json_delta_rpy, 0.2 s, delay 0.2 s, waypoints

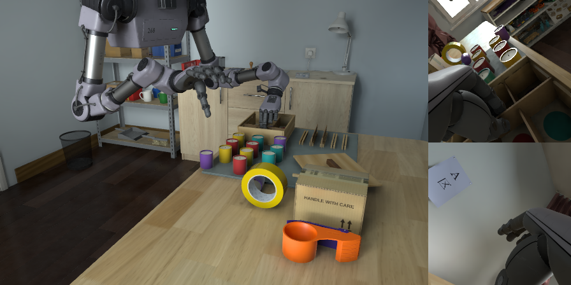R 475 -245 296, 80 -29 -53, 53 -7 84, 96, tips 15 -12 123, 26 105 124, 5 106 125, -16 106 122, -40 102 103. L 377 252 57, 0 -9 -100, -17 98 -9, 0, tips 15 -41 124, 21 -53 125, 5 -53 125, -12 -43 56, -28 -40 50. Base. Camera 979 -981 496, -54 77 -35, 82 57 -2

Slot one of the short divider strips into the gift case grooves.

{"right": {"position": {"x": 0.0, "y": 0.0, "z": -0.1}, "rotation": {"roll": 0.2, "pitch": 0.4, "yaw": -0.5}}, "left": {"position": {"x": -0.2, "y": -0.1, "z": -4.0}, "rotation": {"roll": 0.2, "pitch": -0.3, "yaw": 0.5}, "thumb": {"thumb_x": 3.4, "thumb_y": -23.1, "thumb_z": -10.0}, "index": {"index_x": -1.0, "index_y": 15.3, "index_z": -6.9}, "middle": {"middle_x": 0.0, "middle_y": 9.2, "middle_z": -5.0}, "ring": {"ring_x": 0.2, "ring_y": 0.9, "ring_z": -0.1}, "little": {"little_x": 0.4, "little_y": 0.8, "little_z": 0.8}}, "base": {"forward": 0.0, "left": -0.5, "turn_left": 0.0}}
